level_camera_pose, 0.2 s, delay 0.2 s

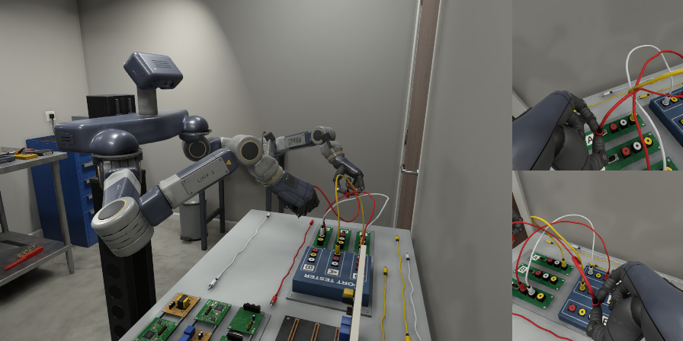R 113 325 816, 13 88 46, 95 2 -30, 0, tips 18 36 106, 18 58 108, 7 44 66, -10 40 59, -20 38 54. L 297 362 1032, -20 88 -44, -92 -2 38, 0, tips 18 -37 106, 19 -59 108, 7 -45 63, -10 -43 56, -20 -38 54. Base. Camera 508, 0 26 97, 100 0 0
R528581454513588546595502470000t500500500i500500500m500500500r500500500l500500500 L574590508480588456408498538000t500500500i500500500m500500500r500500500l500500500 B500500500

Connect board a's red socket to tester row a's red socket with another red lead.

R545589457520572567595501470000t504525480i506475479l501500500 L583599495473572436408499539000t504475481i506526480r499500499l501500500
